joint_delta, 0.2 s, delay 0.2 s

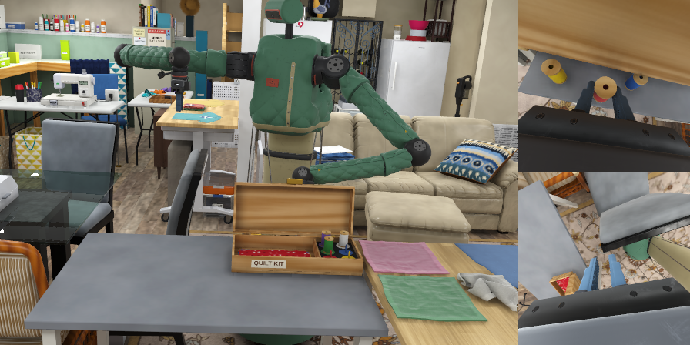R joints 98 73 -91 133 -84 93 -42, 556 -338 473, 0 0 -100, -98 -21 0, 20. L joints 36 52 -78 121 -1 -81 96, 636 243 77, 68 22 -70, 32 -95 0, 33. Torso joints 872. Base. Camera 2553 593 836, -92 -26 -28, -29 96 5

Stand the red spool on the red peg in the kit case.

L499575504558525534482496 B500500500
